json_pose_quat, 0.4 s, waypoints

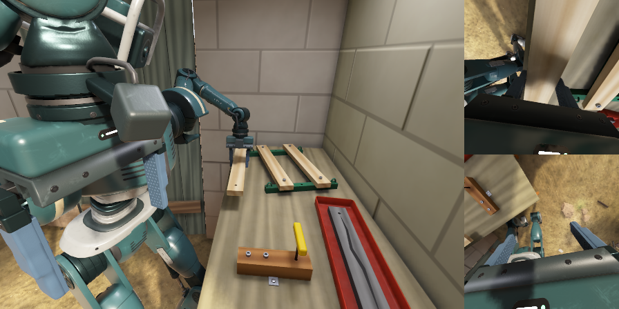R 320 -252 1161, 0 0 -100, 0 -100 0, 110. L 173 421 896, 6 -19 -98, 95 32 -1, 56. Base. Camera 496 -360 1322, -38 83 -41, 91 42 0
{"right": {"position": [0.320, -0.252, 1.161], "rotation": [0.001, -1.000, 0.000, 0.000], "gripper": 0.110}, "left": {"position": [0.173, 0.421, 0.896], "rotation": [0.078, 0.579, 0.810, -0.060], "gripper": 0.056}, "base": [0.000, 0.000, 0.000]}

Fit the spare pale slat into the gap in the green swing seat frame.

{"left": {"position": [0.280, 0.534, 0.909], "rotation": [0.083, 0.527, 0.844, -0.054], "gripper": 0.046}}
